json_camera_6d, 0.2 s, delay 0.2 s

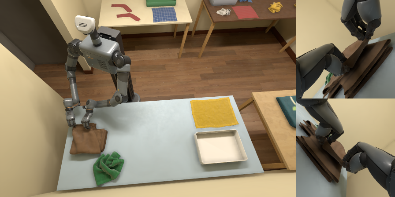R -677 244 1297, 5 92 39, 37 35 -86, 0, tips 16 45 121, 24 54 124, 6 54 123, -13 49 121. L -562 264 1301, 6 92 38, 25 -39 89, 1, tips 14 -36 123, 24 -51 125, 6 -55 127, -13 -48 121. Base. Camera 1329, 0 -47 -88
{"right": {"position": [-0.677, 0.244, 1.297], "rotation": [0.929, -0.189, 0.319, 0.367, 0.346, -0.863], "gripper": 0.000, "thumb": [0.016, 0.045, 0.121], "index": [0.024, 0.054, 0.124], "middle": [0.006, 0.054, 0.123], "ring": [-0.013, 0.049, 0.121]}, "left": {"position": [-0.562, 0.264, 1.301], "rotation": [-0.967, -0.044, 0.250, 0.247, -0.386, 0.889], "gripper": 0.001, "thumb": [0.014, -0.036, 0.123], "index": [0.024, -0.051, 0.125], "middle": [0.006, -0.055, 0.127], "ring": [-0.013, -0.048, 0.121]}, "base": [0.000, 0.000, 0.000]}

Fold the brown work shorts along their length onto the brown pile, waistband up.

{"right": {"position": [-0.679, 0.237, 1.304], "rotation": [0.929, -0.189, 0.319, 0.367, 0.345, -0.864], "gripper": 0.000, "thumb": [0.021, 0.069, 0.108], "index": [0.022, 0.037, 0.116], "middle": [0.006, 0.047, 0.120], "ring": [-0.013, 0.049, 0.121]}, "left": {"position": [-0.563, 0.253, 1.307], "rotation": [-0.967, -0.046, 0.251, 0.248, -0.386, 0.888], "gripper": 0.000, "thumb": [0.021, -0.071, 0.107], "index": [0.022, -0.029, 0.114], "middle": [0.006, -0.040, 0.119], "ring": [-0.013, -0.048, 0.121]}, "base": [0.000, 0.000, -0.001]}
